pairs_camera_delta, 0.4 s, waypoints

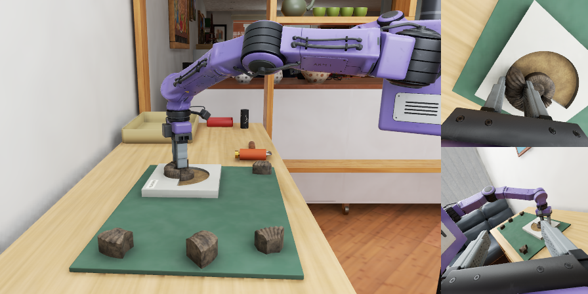R 222 -289 1268, -51 29 -81, -84 4 54, 94. L -119 42 1072, 0 97 26, 38 24 -89, 35. Camera 371, 0 -97 -26

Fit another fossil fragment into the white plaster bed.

R: position x=+0 y=+0 z=-1 | L: position x=+0 y=+2 z=+1 grip=+15
